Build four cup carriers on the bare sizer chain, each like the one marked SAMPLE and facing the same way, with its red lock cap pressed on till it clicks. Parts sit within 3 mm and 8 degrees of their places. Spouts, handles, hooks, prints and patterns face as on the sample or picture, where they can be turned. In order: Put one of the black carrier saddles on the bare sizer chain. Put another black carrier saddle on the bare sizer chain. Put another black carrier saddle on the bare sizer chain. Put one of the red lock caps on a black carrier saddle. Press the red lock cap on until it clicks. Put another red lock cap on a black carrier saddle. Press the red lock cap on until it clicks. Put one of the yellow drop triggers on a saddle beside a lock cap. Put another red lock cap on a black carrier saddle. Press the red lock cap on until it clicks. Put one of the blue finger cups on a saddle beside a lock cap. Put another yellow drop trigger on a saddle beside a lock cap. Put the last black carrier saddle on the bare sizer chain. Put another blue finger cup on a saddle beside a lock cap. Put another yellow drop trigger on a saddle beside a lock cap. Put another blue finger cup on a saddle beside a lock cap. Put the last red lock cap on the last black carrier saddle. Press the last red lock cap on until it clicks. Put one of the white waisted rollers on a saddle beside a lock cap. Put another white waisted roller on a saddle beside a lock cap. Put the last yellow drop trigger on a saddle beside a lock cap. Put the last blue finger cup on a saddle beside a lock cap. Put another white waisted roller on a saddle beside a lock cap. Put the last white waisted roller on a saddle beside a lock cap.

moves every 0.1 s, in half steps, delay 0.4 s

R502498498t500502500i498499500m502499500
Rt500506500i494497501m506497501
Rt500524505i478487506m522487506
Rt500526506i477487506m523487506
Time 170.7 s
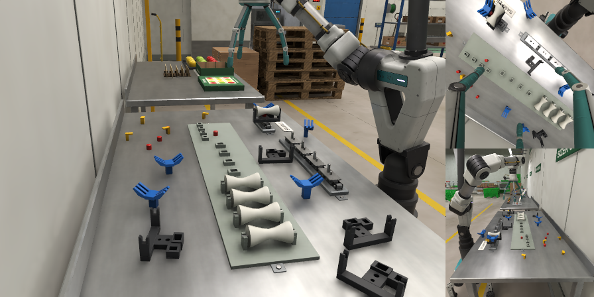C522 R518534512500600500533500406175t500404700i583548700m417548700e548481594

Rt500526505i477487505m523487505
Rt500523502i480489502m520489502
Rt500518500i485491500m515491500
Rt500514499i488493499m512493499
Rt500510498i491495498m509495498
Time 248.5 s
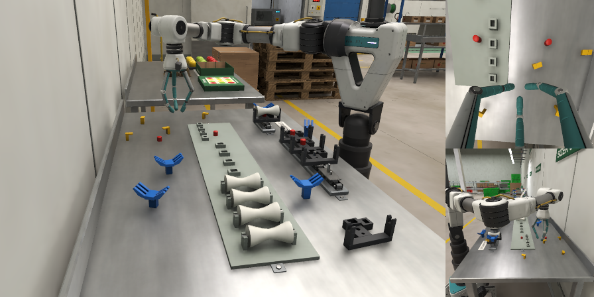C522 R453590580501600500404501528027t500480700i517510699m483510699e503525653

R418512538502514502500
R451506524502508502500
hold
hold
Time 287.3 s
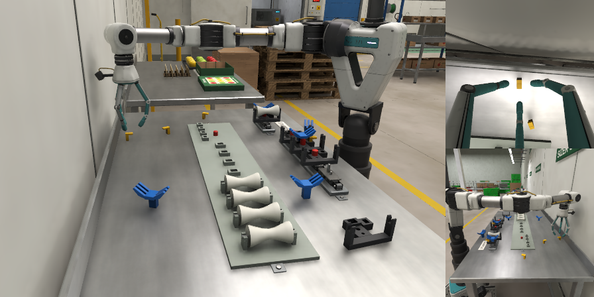C522 R419595545501600500525500597055t500466700i530517700m471516699e488525603

hold
R504494499
hold
R506494499
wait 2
R504496501
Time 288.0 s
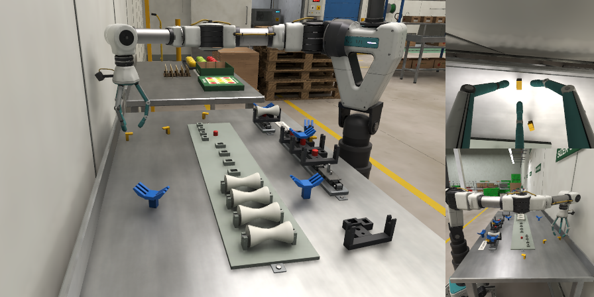C522 R419595545500600500525500597055t500466700i530517700m471516699e488525603

hold
R504494501500502500500t500503500i497498500m502499500
R502482500500512500500t500509500i492496500m507496500
R500468498500526500500t500512500i489494500m510494500
R498466498500550500500t500502500i498499500m501500500
R498474498500574500500t500505499i493496498m507496499
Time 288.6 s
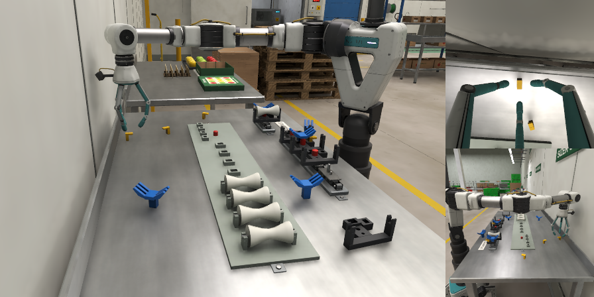C522 R419595545500600500525500597055t500466700i530517700m471516699e488525603

R498484498500590500500t500503500i497498500m502499500
R496492497500598500500t500505500i496498500m504498500
R496496497500600500500t500501500i499499500m502499500
R496504497500598500500t500506498i493496498m508495498
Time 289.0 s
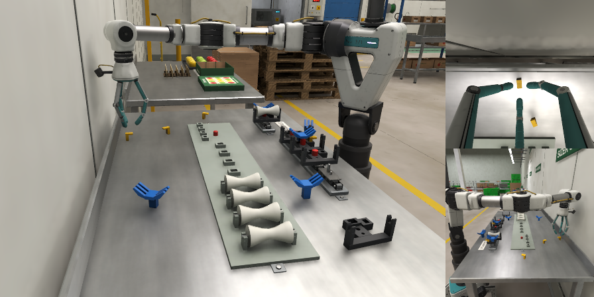C522 R418592545500600500536500593036t500476700i521512700m479512699e488523603

R498526500500584500500t500501500i499499500m501500500
R498548498502566500500t500504499i495497499m504498499
R500560500502540500500t500498501i503502501m497502501
R502558498
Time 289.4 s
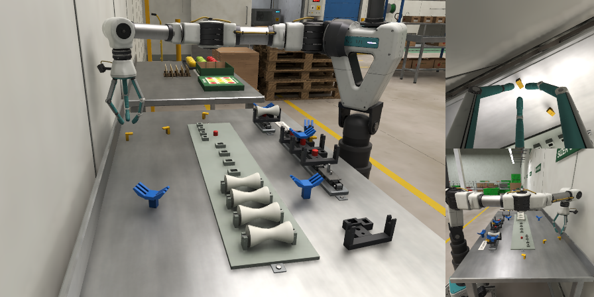C522 R417590545501600500576500565029t500479699i518510699m482511699e488523601

R504538501500508502500
Rt500495502
R500514502t500492502
Rt500490503
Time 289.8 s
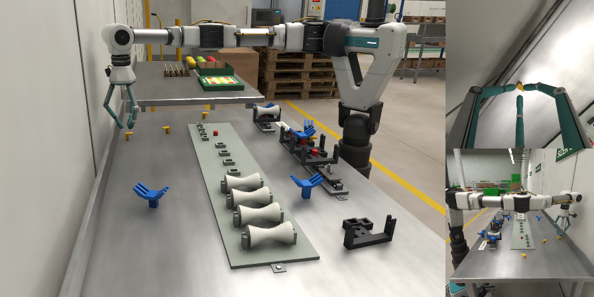C522 R416596544501600500595499530020t500483698i514508698m486508698e488525599

Rt500489503
Rt500487503
R500506502t500486504
R500492502t500485504
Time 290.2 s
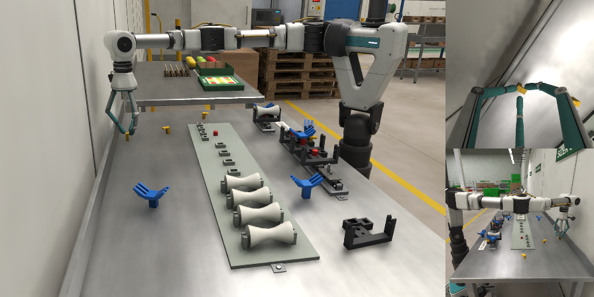C522 R417600544499600500596501526022t500487698i517510699m483510699e488528600

R498474502501496496500t500484504
R497454504503480496500t500484503
R499442504503458496500t500484503
R506450503502436498500
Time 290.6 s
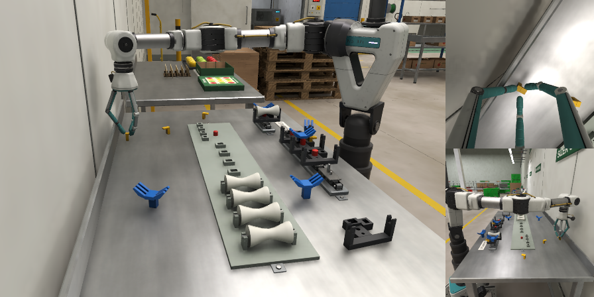C522 R417600544499600499596502526022t500486698i517510699m483510699e488528601

R508468503502420498500
R510480502500410498500t500496500
R510490502500404498500t500499500
R512498502500402498500t500507498
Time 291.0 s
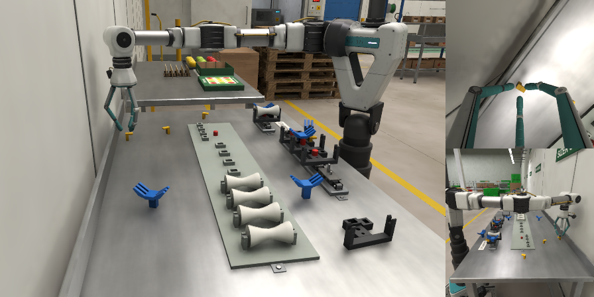C522 R417596544500600500594500534029t500476700i517510699m483510699e488525600

R511506504500406500500t500510498
R510518504500422500500
R508526503500442500500
R506522503500464500500
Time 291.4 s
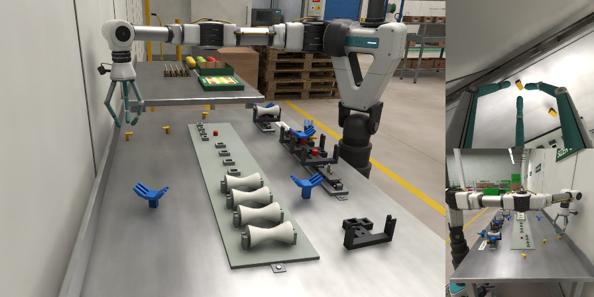C522 R417592545501600501570499571033t500470701i517510699m483510699e488524600

R506512501t500501500
hold
hold
hold
